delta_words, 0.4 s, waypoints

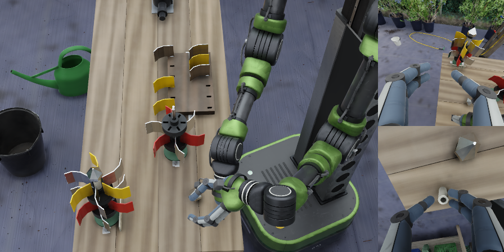R 91 1489 726, 0 100 0, 10 0 100, 26, tips 0 -21 146, 12 22 147, -12 22 147. L 9 1220 596, -83 56 -6, -7 0 100, 40, tips 0 29 145, 12 -28 147, -12 -28 147. Base. Camera 1543, 0 82 57, 100 1 0

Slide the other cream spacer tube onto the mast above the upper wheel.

R down 17 tipaway 0 close 17t500510500i500490500m500492500 L right 0 tipaway 0 close 1t500499500i500500500m500501500 B500500500
